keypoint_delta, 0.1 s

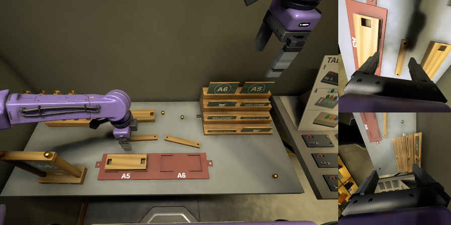R 240 256 347, 0 100 0, -1 0 100, 94. L -157 587 297, 0 100 0, -3 0 100, 80. Head -1 54. Camera 655, 0 81 58, 100 0 0

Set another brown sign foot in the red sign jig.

R500500500500500499500500499 L506501569499500500501501500
